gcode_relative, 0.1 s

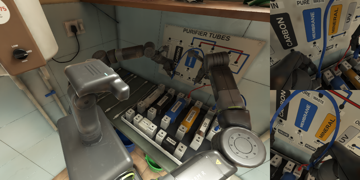R 633 6 1168, 2 22 -97, 97 22 7, 5, tips 16 37 124, 25 59 125, 7 55 125, -10 43 56, -22 42 51. L 600 158 1136, 4 -54 -84, -100 -8 1, 1, tips 16 -36 123, 19 -59 125, 6 -45 63, -10 -44 55, -22 -42 50. Base. Camera 28 -249 1569, 43 63 -65, 82 -57 0

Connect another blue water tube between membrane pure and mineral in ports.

T1 G91 G1 X11.7 Y-11.1 Z-15.7 A-0.2 B-0.7 C-0.5 S0.0
T2 G91 G1 X9.4 Y-10.8 Z-11.8 A0.1 B0.4 C1.0 S0.5
T2 M100 (thumb) -0.2 1.6 0.8
T2 M100 (index) -0.6 -1.0 0.2
T2 M100 (middle) 0.0 0.0 -1.1
